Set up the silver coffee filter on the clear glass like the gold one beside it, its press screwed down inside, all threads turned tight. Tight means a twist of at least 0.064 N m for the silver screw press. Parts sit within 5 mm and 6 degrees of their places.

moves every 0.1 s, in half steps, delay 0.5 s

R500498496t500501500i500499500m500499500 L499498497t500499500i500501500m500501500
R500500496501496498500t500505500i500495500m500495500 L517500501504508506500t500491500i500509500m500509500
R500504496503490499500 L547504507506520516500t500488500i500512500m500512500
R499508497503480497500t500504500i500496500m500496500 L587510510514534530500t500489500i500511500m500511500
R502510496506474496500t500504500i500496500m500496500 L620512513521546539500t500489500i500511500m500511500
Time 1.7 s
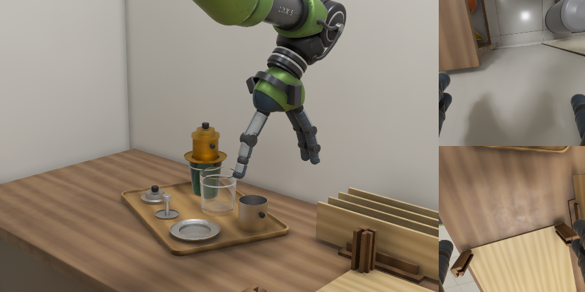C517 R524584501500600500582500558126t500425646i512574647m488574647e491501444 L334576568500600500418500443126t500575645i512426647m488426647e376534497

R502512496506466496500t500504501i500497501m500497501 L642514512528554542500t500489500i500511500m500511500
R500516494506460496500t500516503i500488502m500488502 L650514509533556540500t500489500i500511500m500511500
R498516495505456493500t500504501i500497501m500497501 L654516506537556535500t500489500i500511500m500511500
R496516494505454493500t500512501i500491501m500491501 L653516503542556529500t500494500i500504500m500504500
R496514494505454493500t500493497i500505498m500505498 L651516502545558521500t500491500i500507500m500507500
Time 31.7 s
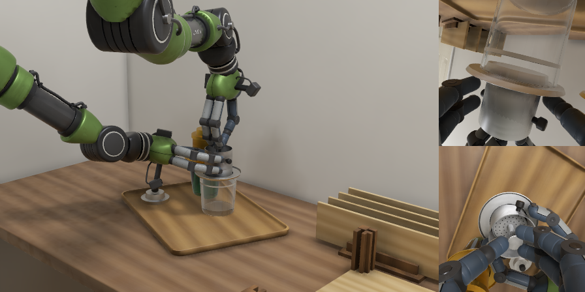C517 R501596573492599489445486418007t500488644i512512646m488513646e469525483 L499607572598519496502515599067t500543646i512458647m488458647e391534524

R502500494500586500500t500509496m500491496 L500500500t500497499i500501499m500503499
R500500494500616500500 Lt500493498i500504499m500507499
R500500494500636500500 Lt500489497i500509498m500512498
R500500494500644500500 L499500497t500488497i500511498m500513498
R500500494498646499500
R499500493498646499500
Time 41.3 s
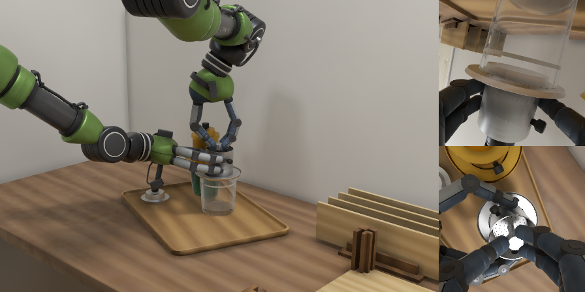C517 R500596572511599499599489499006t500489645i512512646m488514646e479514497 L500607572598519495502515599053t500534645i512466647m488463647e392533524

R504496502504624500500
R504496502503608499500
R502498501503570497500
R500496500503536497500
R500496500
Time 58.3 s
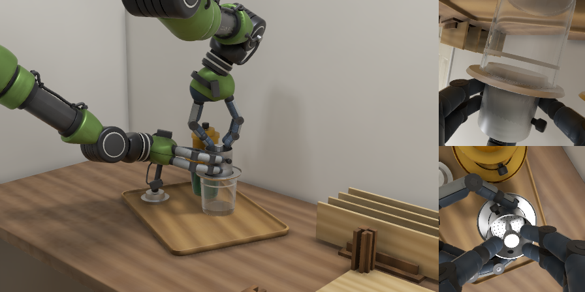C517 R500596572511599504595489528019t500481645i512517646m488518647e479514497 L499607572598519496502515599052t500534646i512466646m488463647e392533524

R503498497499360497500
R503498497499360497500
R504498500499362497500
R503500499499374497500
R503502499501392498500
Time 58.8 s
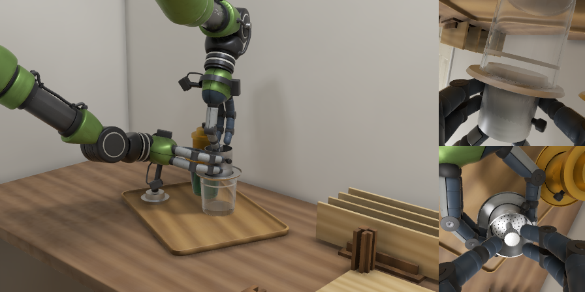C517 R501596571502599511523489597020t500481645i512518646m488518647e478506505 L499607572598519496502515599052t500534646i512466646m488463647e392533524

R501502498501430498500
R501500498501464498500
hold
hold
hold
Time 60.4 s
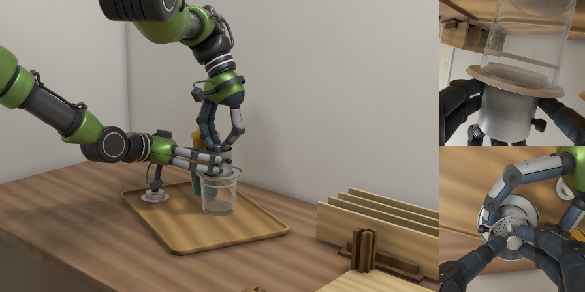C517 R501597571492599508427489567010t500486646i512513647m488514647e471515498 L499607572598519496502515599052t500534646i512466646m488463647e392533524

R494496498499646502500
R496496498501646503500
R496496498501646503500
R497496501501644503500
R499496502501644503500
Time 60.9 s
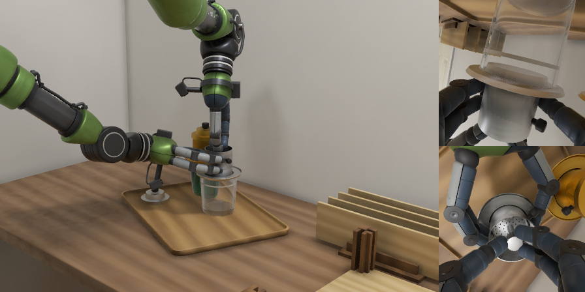C517 R500597571503599512522488597007t500488645i512511646m488513647e477507505 L499607572598519496502515599052t500534646i512466646m488463647e392534524

R499496502502646501500
R499496502504644502500
R499496502504632502500
R502496501504614502500
R502496501503594499500
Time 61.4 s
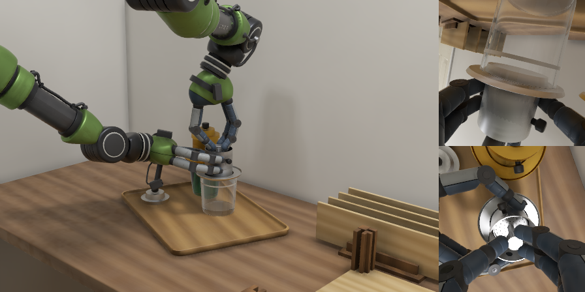C517 R500597571511599503596488525007t500488645i512511646m488513647e479513498 L499607572598519495502515599052t500534646i512466646m488463647e392534524

R502496501503574499500
R500496500503548499500
hold
hold
hold
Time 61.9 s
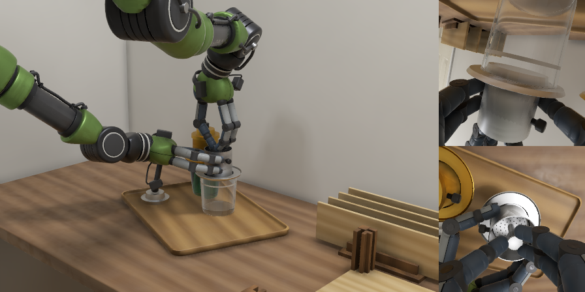C517 R500597572507599492572490431007t500488645i512511646m488512647e475522486 L499607572598519495502515599052t500534646i512466646m488463646e392534524

hold
Rt500505498i500496498m500495498
Rt500499500i500499500m500499500
Rt500499500i500502500m500502500
Rt500498500i500503500m500503500
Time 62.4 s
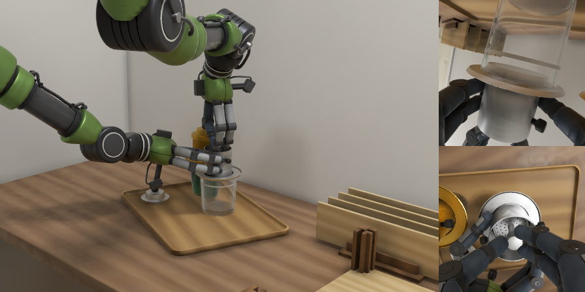C517 R500597572504600491544491411007t500488645i512511646m488512647e473525483 L499607572598519495502515599052t500534646i512466646m488463646e392534524

Rt500497500i500504500m500504500
Rt500496500i500505500m500504500
Ri500504500
Rt500498500
Rt500498500i500501500
Rt500497500
R501492498
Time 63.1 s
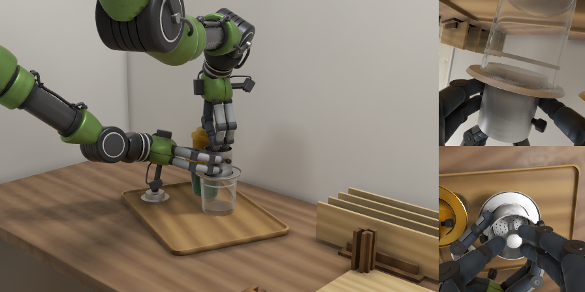C517 R500597572504600491544491411014t500484646i512515647m488516647e473525482 L499607572598519496502515599052t500534646i512466646m488463647e392533524

R499478497
R499466497 L502500496
R499464497
R499472497t500501500
hold
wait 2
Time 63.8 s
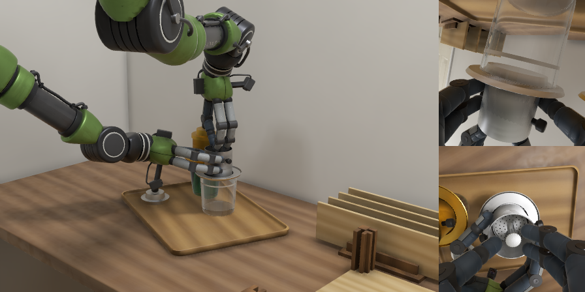C517 R500596572504600492544491411020t500480645i512518647m488518647e473525482 L499607572598519496502515599052t500534646i512466646m488463646e392533524

R501500503498488499500
R502504505498468499500
R501508503498432499500
R499510497498398499500
R498508495500376500500
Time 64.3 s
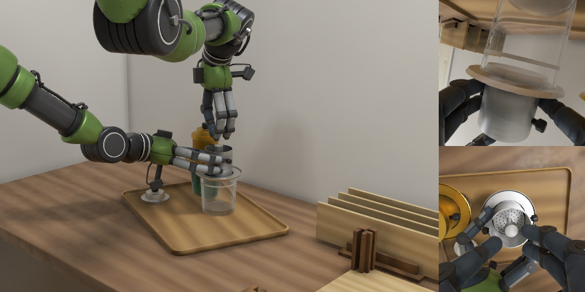C517 R500591572504600492544490411020t500481645i512518647m488518647e472525481 L499607572598519496501515599052t500534646i512466646m488463646e392533524

R498506495499368502500
R498506495499366502500
R499506493499366502500
R499506493499364502500
R500504494499364502500
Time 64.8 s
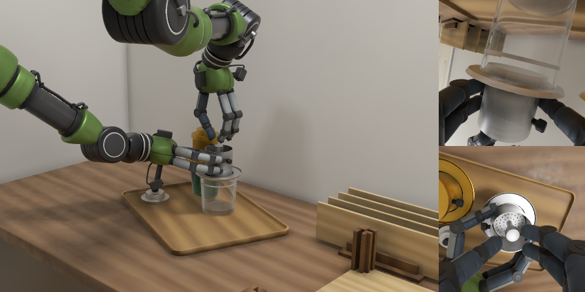C517 R500592572509599493578488438020t500481645i512518647m488518647e475522486 L499607572598519496501515599052t500534646i512466646m488463646e392533524

R500504496497364501500
R500504494497366501500
R500502494497366501500
R502502494500366500500
R503502497500366500500
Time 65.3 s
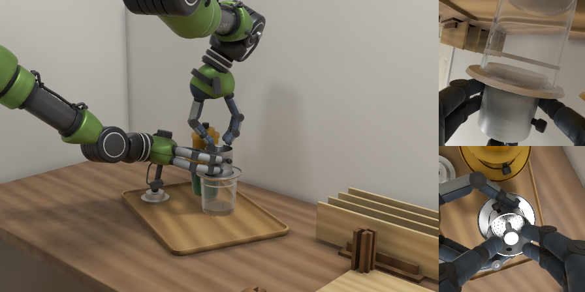C517 R500594572511599504594489533020t500481645i512518647m488518647e479513497 L499607572598519496501515599052t500534646i512466646m488463646e392533524

R502502494498368499500
R502500496498382499500
R502500496498404499500
R501500498498438499500
R501500498
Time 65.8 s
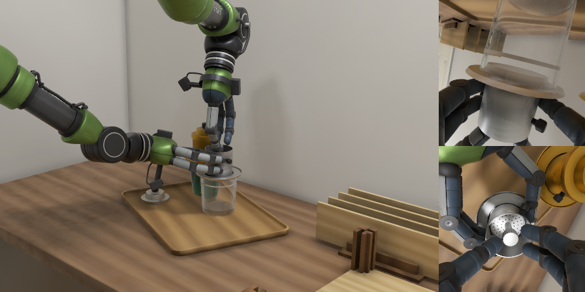C517 R501596572502599511521489597020t500481645i512518647m488518647e478504507 L499607572598519496502515599052t500534646i512466646m488463646e392533524

hold
hold
hold
R498502495503502499500t500504500i500496500m500495499
R497506492504506500500i500495500m500494499
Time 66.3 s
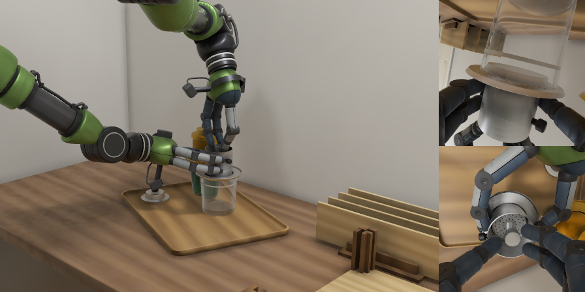C517 R501596571495600508450490586020t500481645i512518647m488518647e473509504 L499607572598519496502515599052t500534646i512466646m488463646e392533524

R497506492504516500500t500504500i500495500m500494500
R498502495502528501500t500504500i500495500m500495500
R498500495500548500500t500504500i500495500m500501500
R498498495499566502500t500501500i500499500m500498499
R495498496499580502500t500504498i500497498m500494498
R497498497499584502500t500507496i500495497m500490496
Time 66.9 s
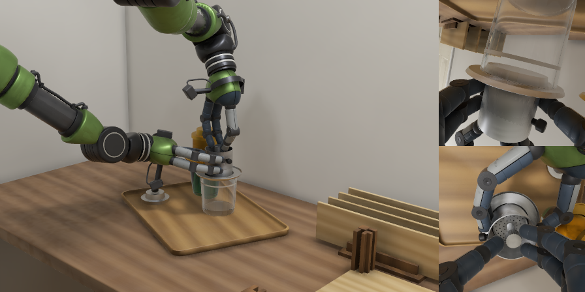C517 R501597571495599509449490586014t500484645i512515647m488515647e473511502 L499607572598519496502515599052t500534646i512466646m488463646e392533524

R497498497500590500500t500508496i500494497
R497498497500592500500t500507497i500496498m500492497
R497496497502586501500m500492497
R497496497501574503500i500496499
R497496497501548503500t500508497i500495499m500491497
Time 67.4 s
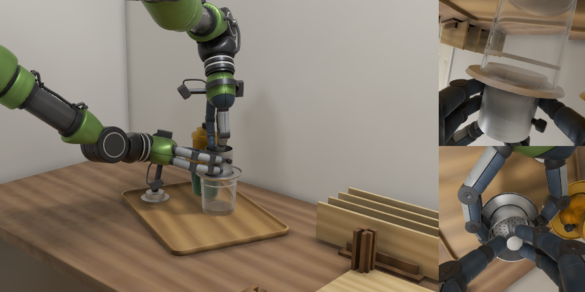C517 R501597571499599511485489598009t500486645i512512647m488514647e475508505 L499607572598519496502515599052t500534646i512466646m488463646e392533524

Rt500508497m500488496
Rt500509496i500496498m500487495
Ri500496498m500486495
hold
R500498496500504500500
